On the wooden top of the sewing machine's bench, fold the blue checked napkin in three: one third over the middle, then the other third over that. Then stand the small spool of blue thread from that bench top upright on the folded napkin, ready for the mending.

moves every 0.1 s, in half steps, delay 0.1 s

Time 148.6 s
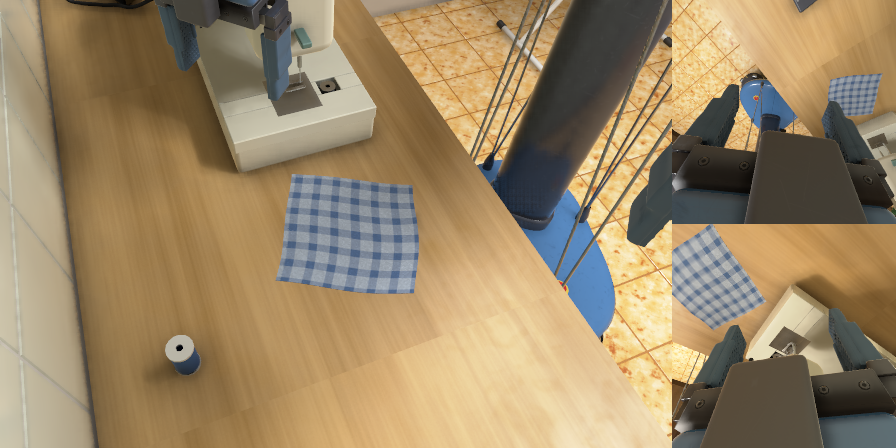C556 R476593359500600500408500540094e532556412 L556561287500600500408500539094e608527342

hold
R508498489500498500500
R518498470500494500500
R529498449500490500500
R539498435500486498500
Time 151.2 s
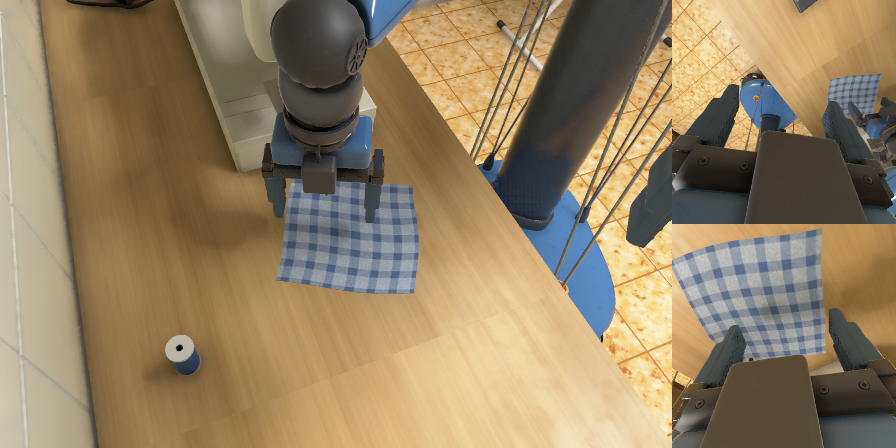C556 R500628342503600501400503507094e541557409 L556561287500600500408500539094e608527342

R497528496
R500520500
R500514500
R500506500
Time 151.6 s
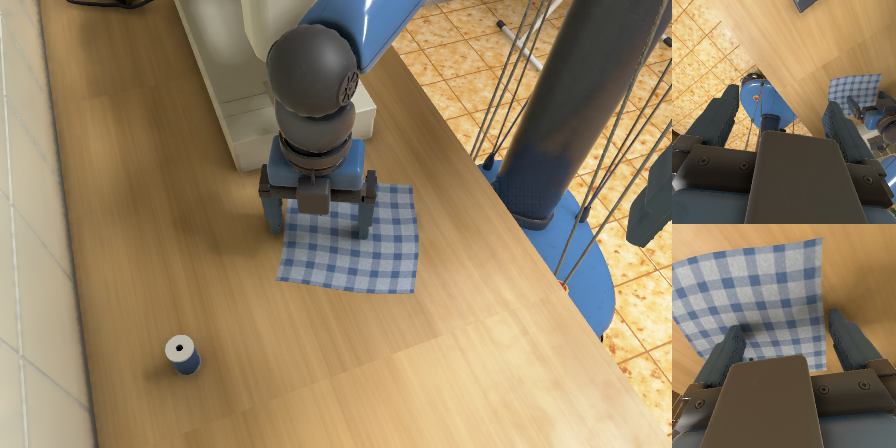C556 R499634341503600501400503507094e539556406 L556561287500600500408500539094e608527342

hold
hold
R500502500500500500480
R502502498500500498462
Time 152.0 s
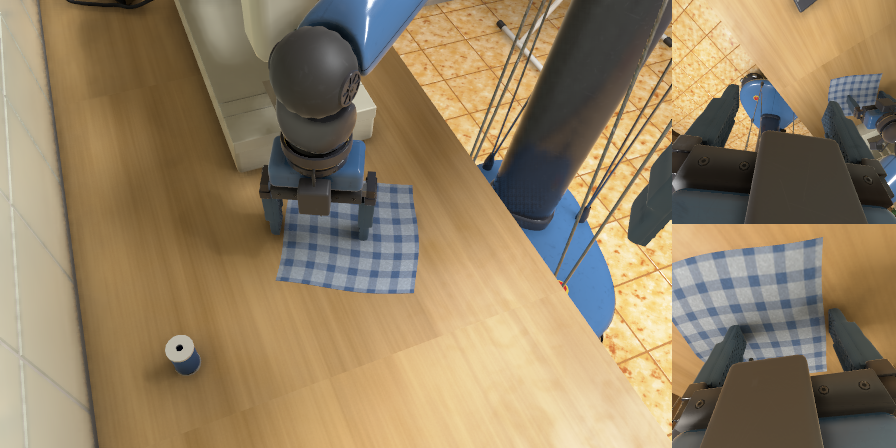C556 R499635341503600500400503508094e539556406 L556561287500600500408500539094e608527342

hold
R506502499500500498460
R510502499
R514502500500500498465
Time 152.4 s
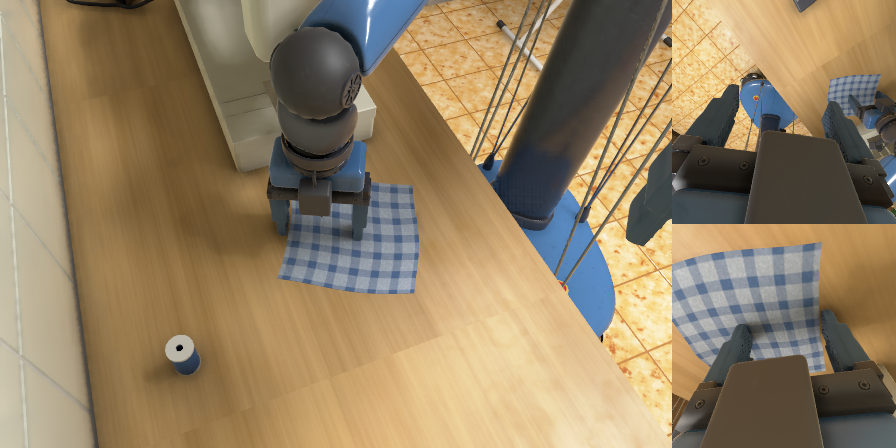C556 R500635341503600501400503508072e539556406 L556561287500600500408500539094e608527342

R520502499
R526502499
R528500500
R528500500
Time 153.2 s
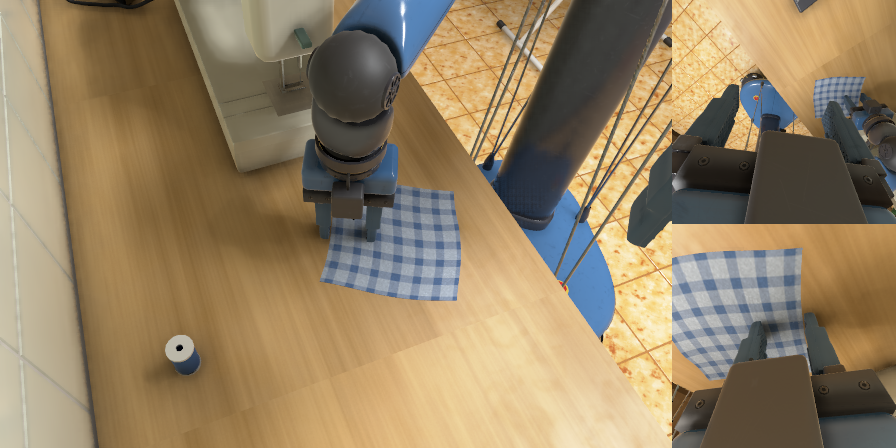C556 R508634340503600501400503508044e543557408 L556561287500600500408500539094e608527342

R514488498500500500478
R514486500
R514486500
R512486500
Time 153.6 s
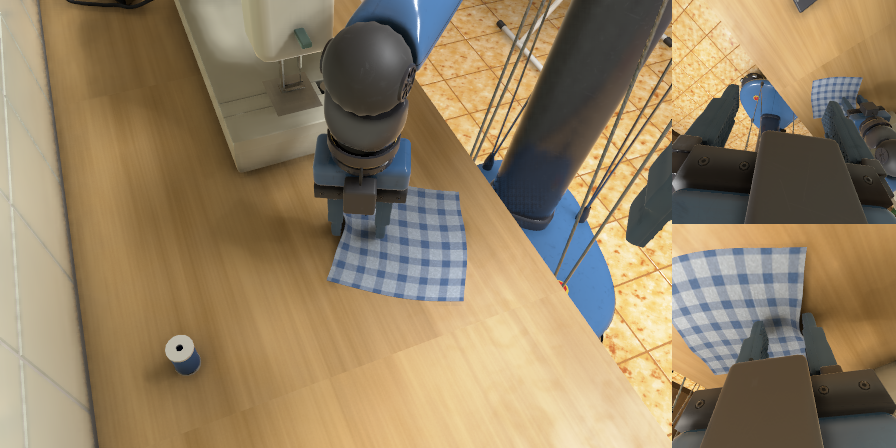C556 R511632340503600501400503508033e545558410 L556561287500600500408500539094e608527342

R508492499
R504498501
R502504500
R500508500498500500478
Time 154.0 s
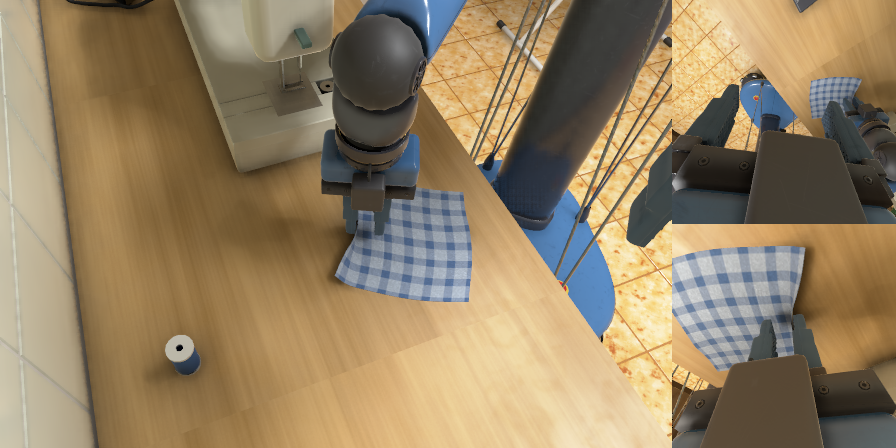C556 R512631340503600501400503508022e545558410 L556561287500600500408500539094e608527342

R498508500
R496508501
R494504501
R494500501
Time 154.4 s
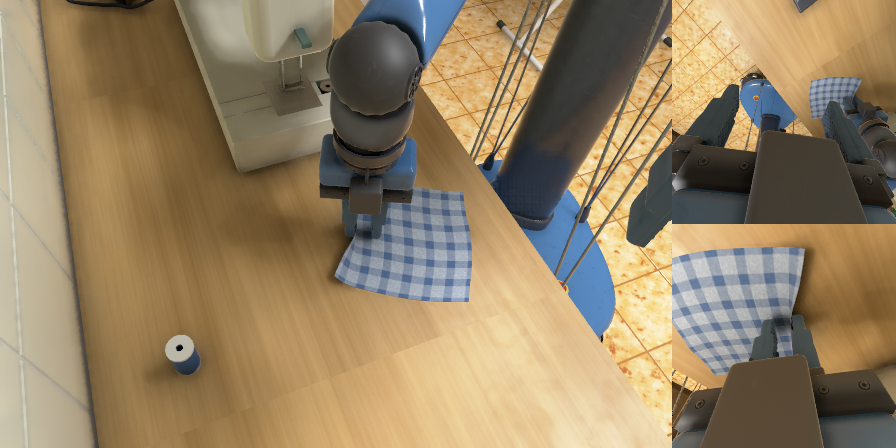C556 R512633340503600500400503508013e545558410 L556561287500600500408500539094e608527342

hold
hold
hold
hold
R500496500501500508500
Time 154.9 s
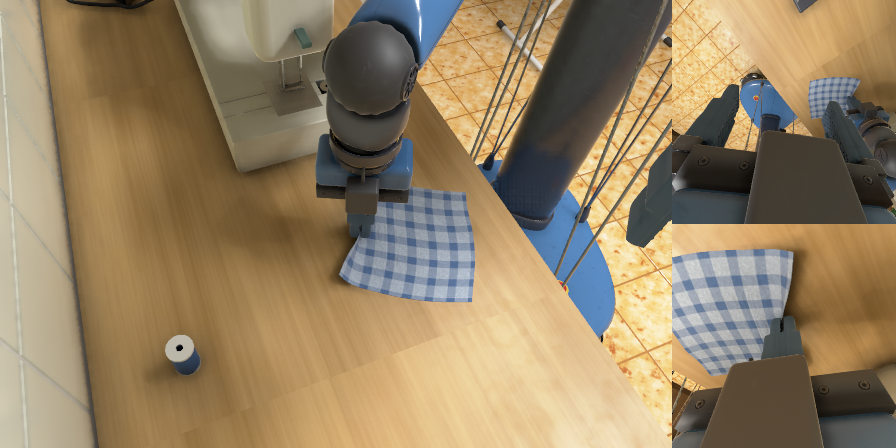C556 R511632340503600500400503508002e545558410 L556561287500600500408500539094e608527342

R502492500502500516500
R502490500502500518500
R502490500502500518500
R504484501503500525500
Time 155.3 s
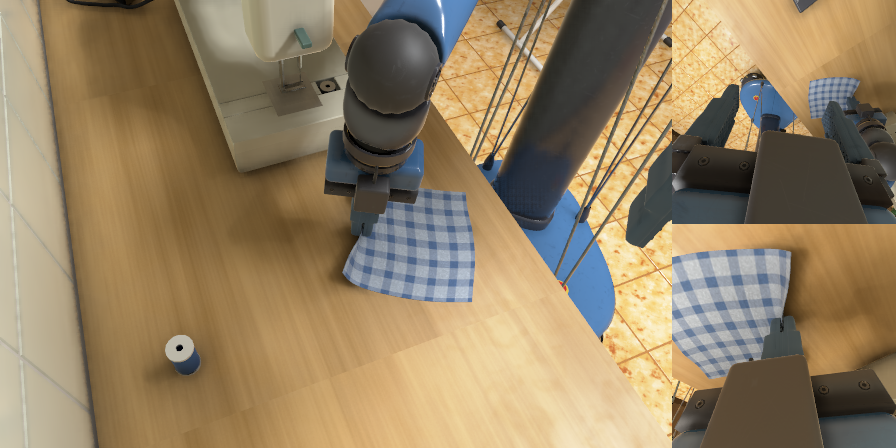C556 R511631340494600501400494508002e547559412 L556561287500600500408500539094e608527342

R508478501504500533500
R516474498503500537500
R527474497503500537500
R533480496501500534500
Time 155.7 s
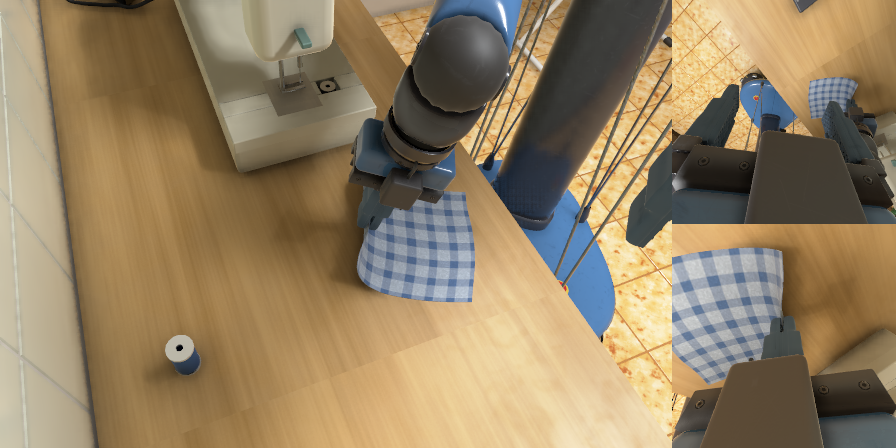C556 R513627340472596503404472507002e552560414 L556561287500600500408500539094e608527342

R534492499502500533500
R534508499502500529500
R531518498503500523500
R525524497502500516500
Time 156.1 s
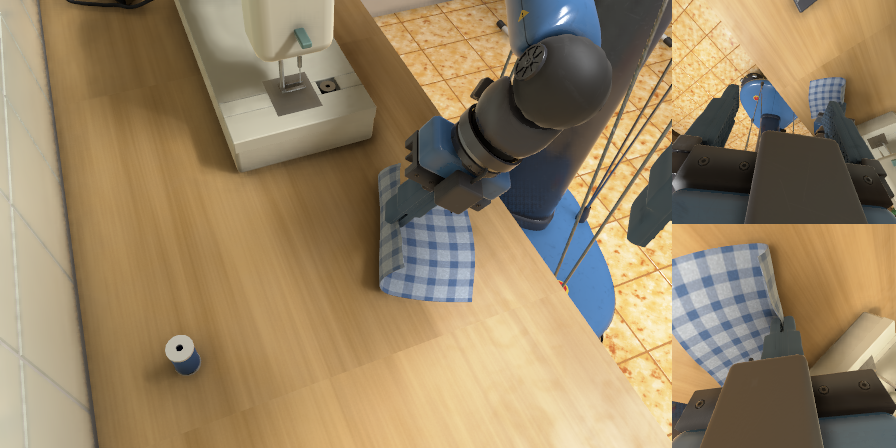C556 R521625339449586504414449507002e557561415 L556561287500600500408500539094e608527342

R518526498501500510500
R510522499
R504516501500500502514
R502510500
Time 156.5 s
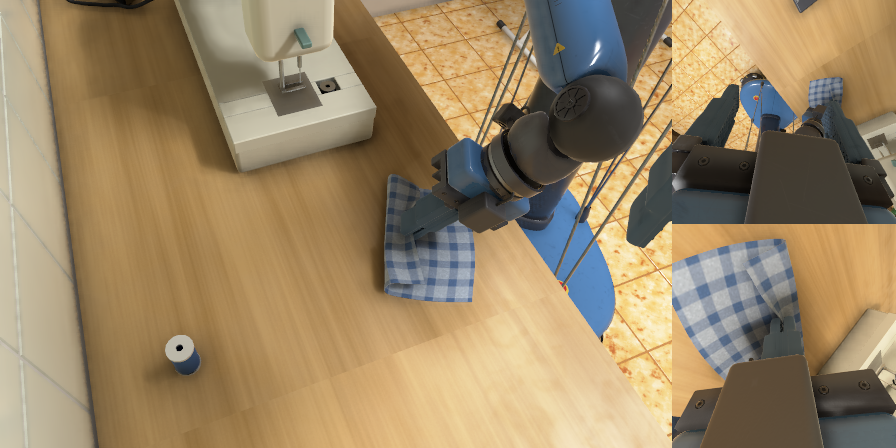C556 R525630339442581505419441506002e559560413 L556561287500600500408500539094e608527342

hold
hold
hold
hold
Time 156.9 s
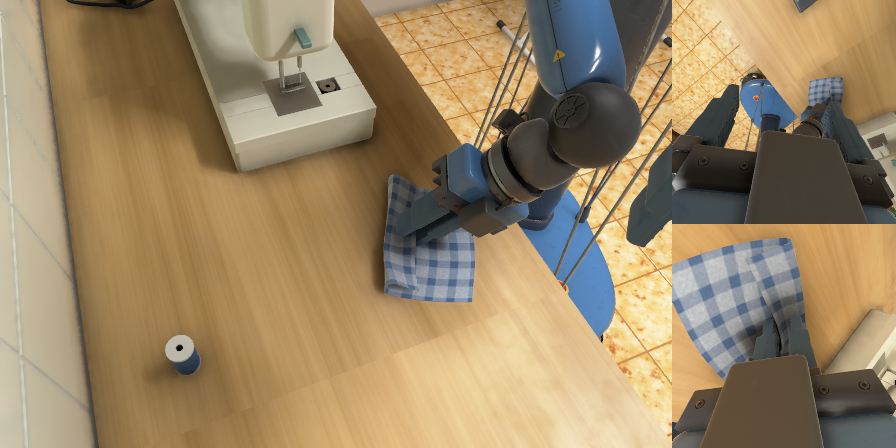C556 R525632339441581505419441506016e559560412 L556561287500600500408500539094e608527342

R502498502500500498500
R506492501501500494500
R514486500500498488508
R525478497499500480500
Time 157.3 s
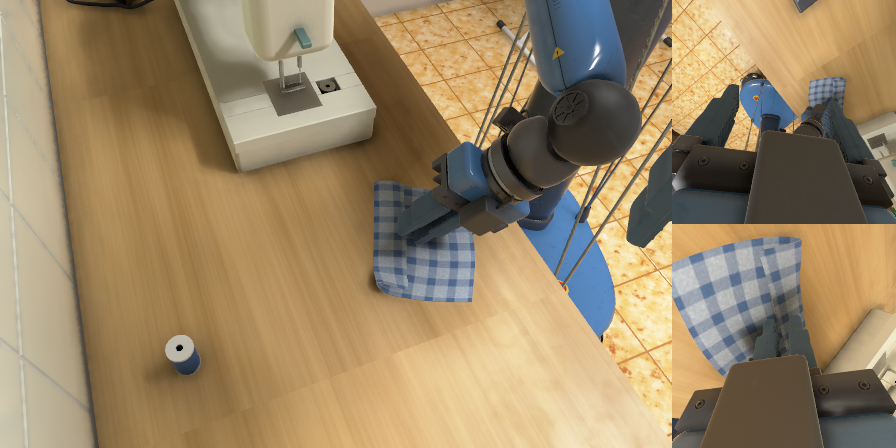C556 R526631339443582505418443506016e559560413 L556561287500600500408500539094e608527342

R533476498498500471514
R530482504496500467500
R525490511498500469520
R525490511498500469500
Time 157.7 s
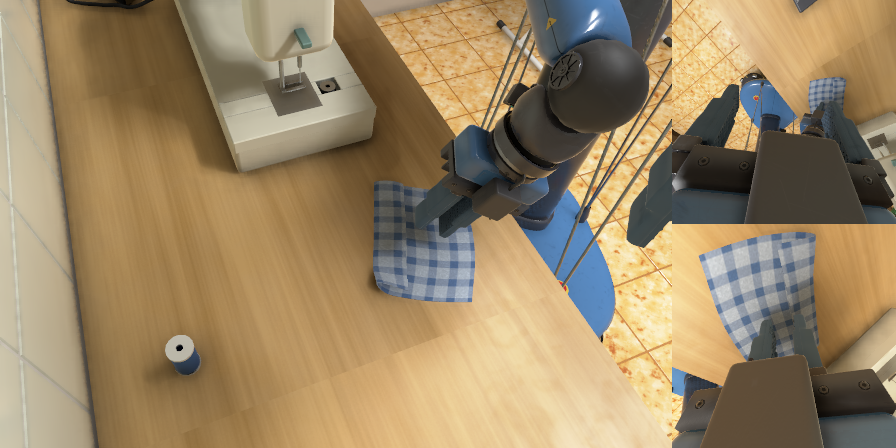C556 R532627339460592503409460507030e558561416 L556561287500600500408500539094e608527342

R527490512498500469505
R527492512498500467500
R525492509498500469503
R519492509497500475500
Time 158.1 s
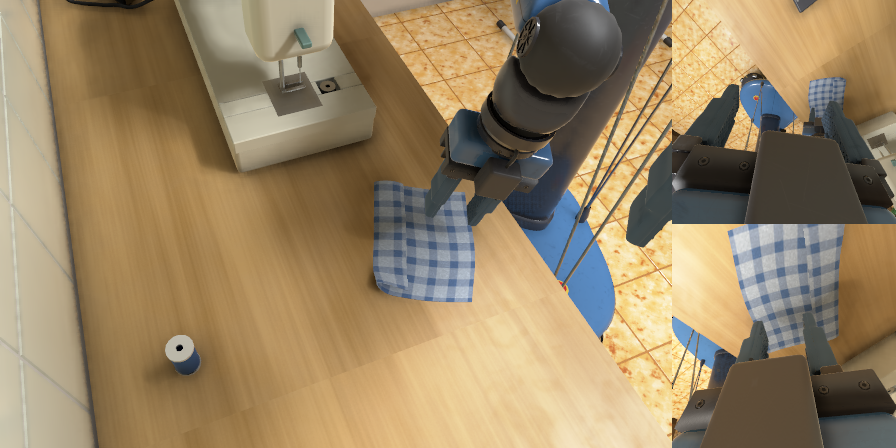C556 R537625342483599502402483507041e557562420 L556561287500600500408500539094e608527342

R515494508498500482500
hold
hold
hold
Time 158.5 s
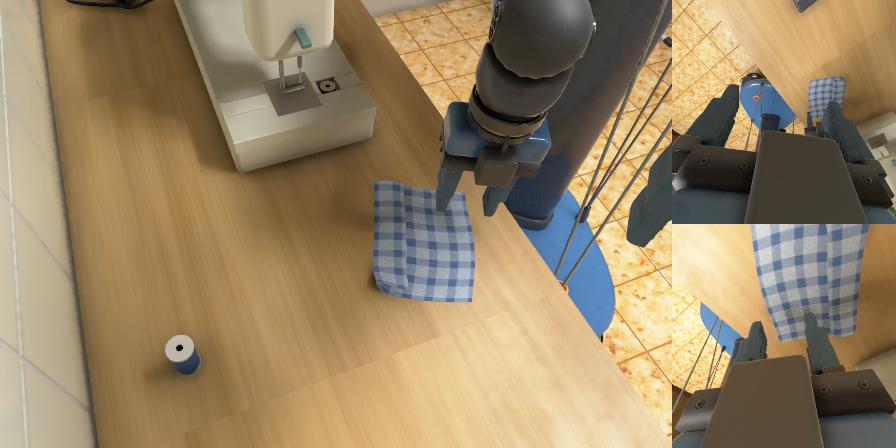C556 R540624343497600501400497507044e556562421 L556561287500600500408500539094e608527342

R501510490500502500500
R501522480
R501532474
R502536472
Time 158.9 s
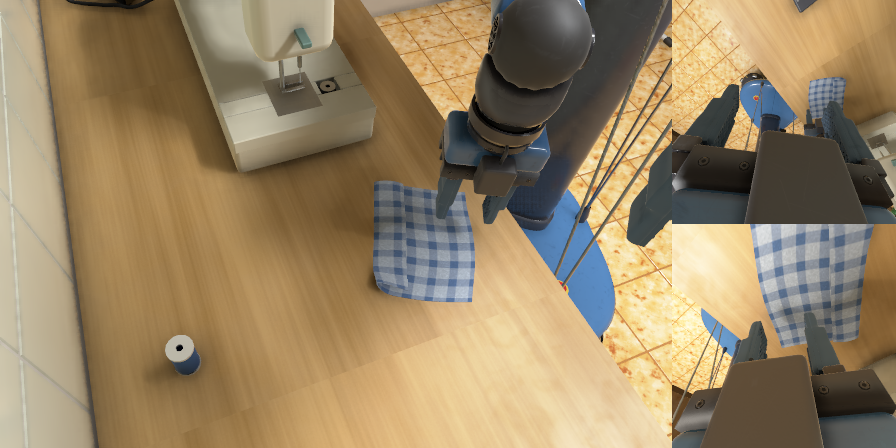C556 R541626341497600501400497508044e556562419 L556561287500600500408500539094e608527342

R501534480498502498500
R501528492
R500520500
R500510500
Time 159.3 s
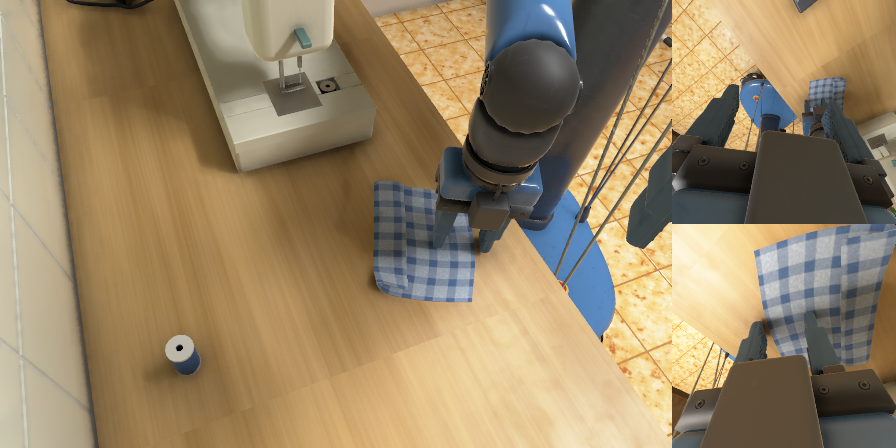C556 R541634337498600501400498509044e555561414 L556561287500600500408500539094e608527342

R494502501
R490500501
R488500500
R488498500
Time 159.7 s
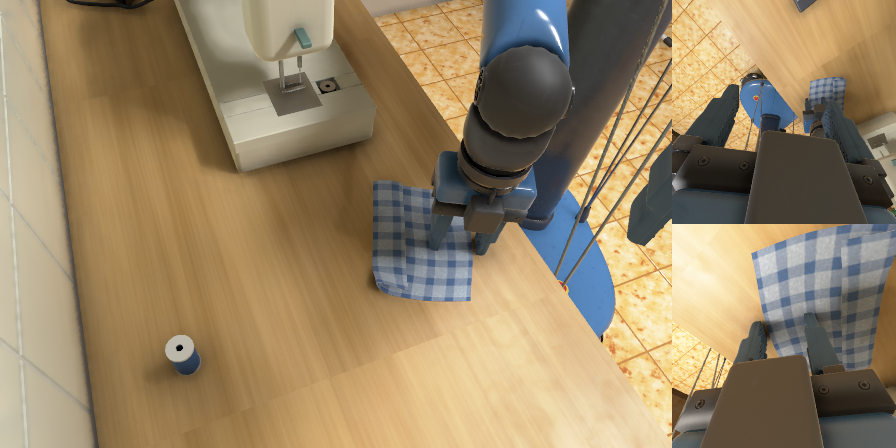C556 R540635337498600500400498509044e555560414 L556561287500600500408500539094e608527342

R488494502
R488490502500500502478
R486488502
R486486502
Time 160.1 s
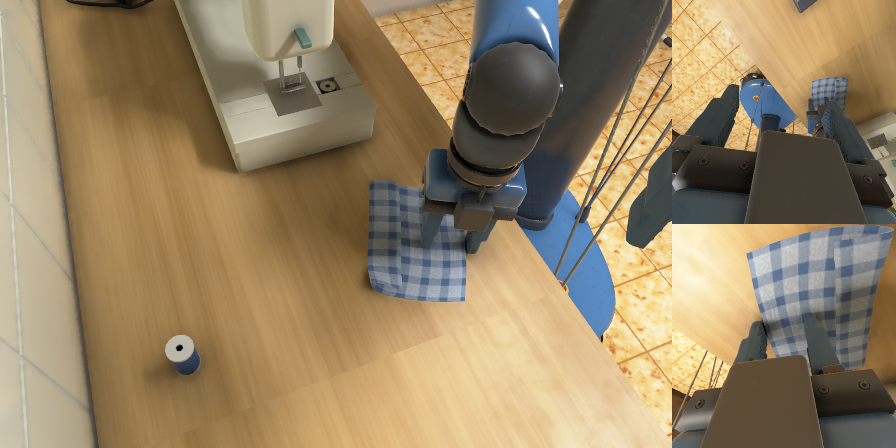C556 R537634337497600500400497509044e554561414 L556561287500600500408500539094e608527342

R488486500
R490486501
R492492501
hold
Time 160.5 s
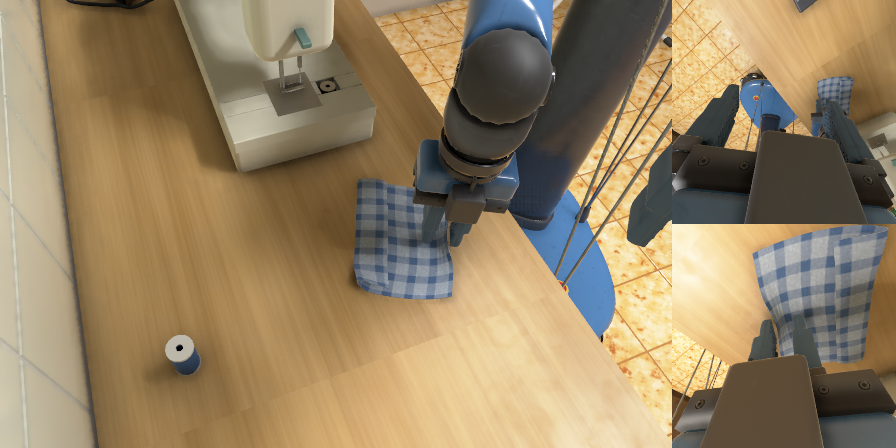C556 R534631337497600500400497509022e554561414 L556561287500600500408500539094e608527342

R498504500
R500508500500500500478
R502508500
R504506501
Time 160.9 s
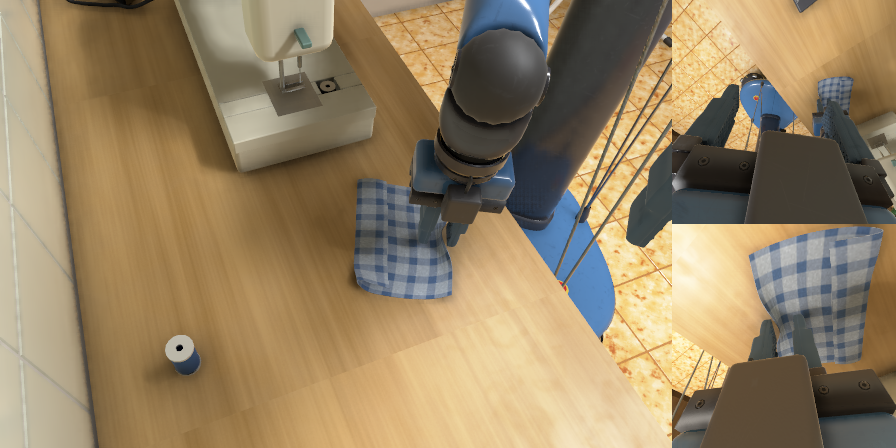C556 R533632337497600500400497509022e553560414 L556561287500600500408500539094e608527342

R506504499
R508502499
hold
hold
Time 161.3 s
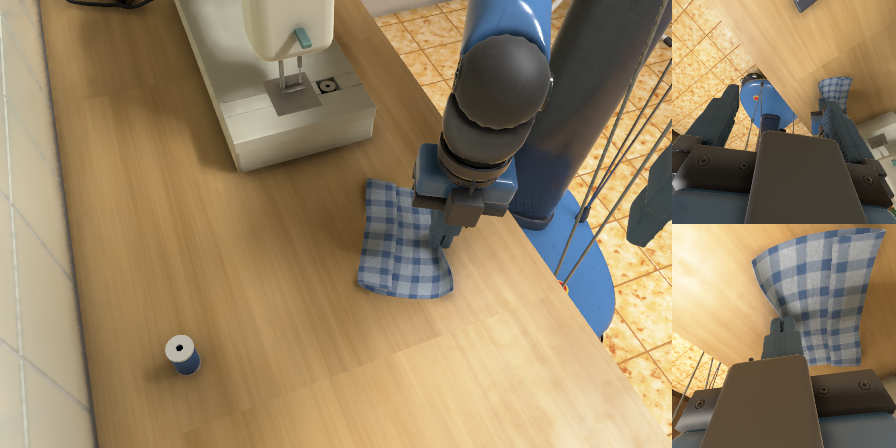C556 R535632337497600500400497509002e554560414 L556561287500600500408500539094e608527342

hold
hold
R500496500499500492500
R502492500498500484500
R500490500498500482500
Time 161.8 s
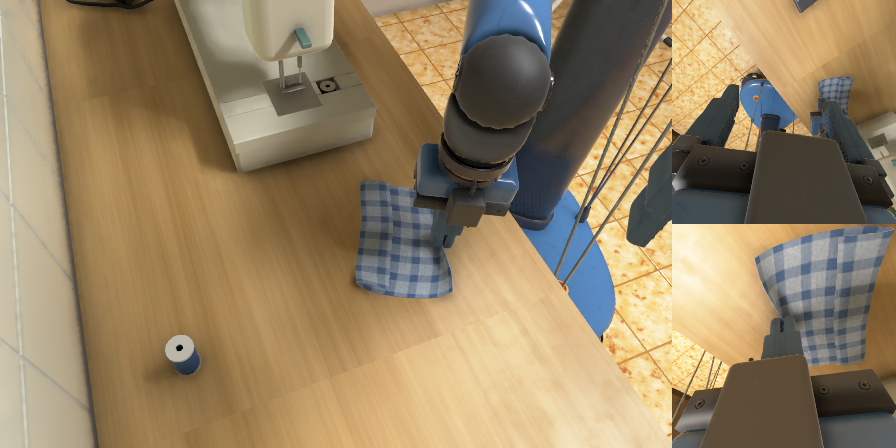C556 R535632337499600500400499509002e553560414 L556561287500600500408500539094e608527342

R500488500498498482500
R496480501499500476500
R492470503498500467500
R482466502497500465500
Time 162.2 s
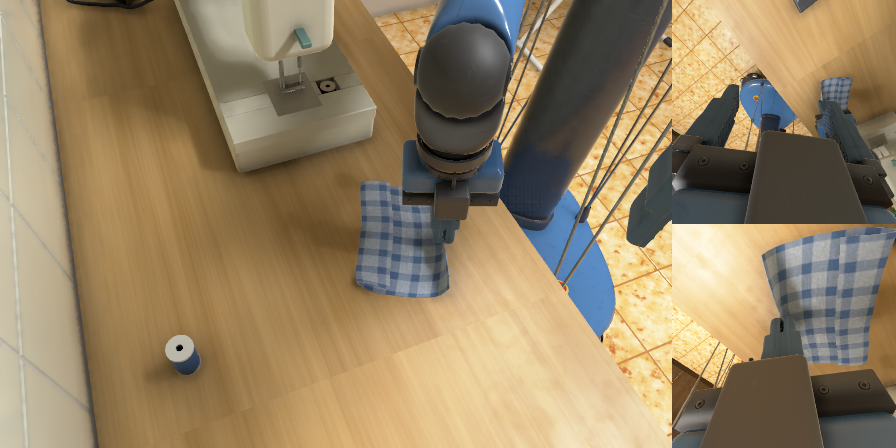C556 R535629337515599499402515509002e551560413 L556561287500600500408500539094e608527342

R471468502496500467500
R461476503498500471500
R457484504499500478500
R455496504
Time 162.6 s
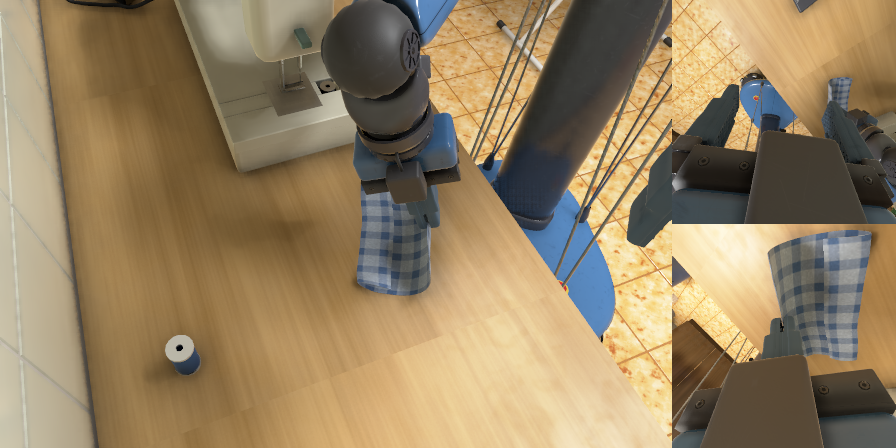C556 R529623338539592497408539508002e544558409 L556561287500600500408500539094e608527342

R455506504501500504500
R459516503502500514500
R467524504502500516500
R473530503500500514500
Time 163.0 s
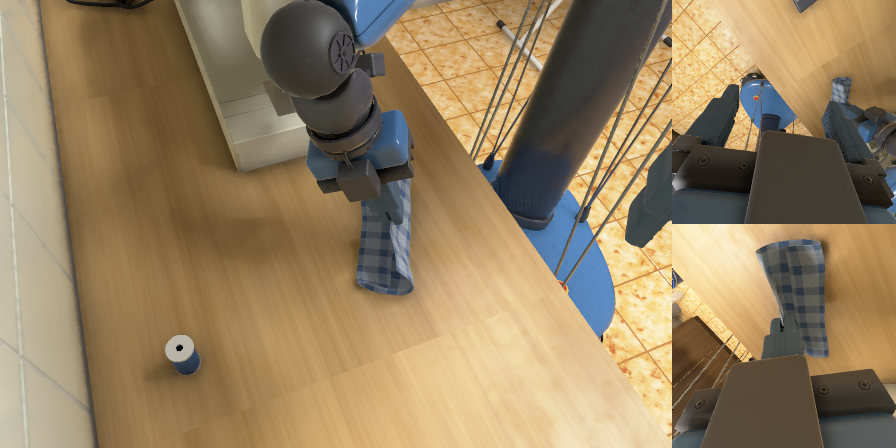C556 R519624338539592497408539508002e539556406 L556561287500600500408500539094e608527342

R479530503500500512514
R488518500
R496506499
hold
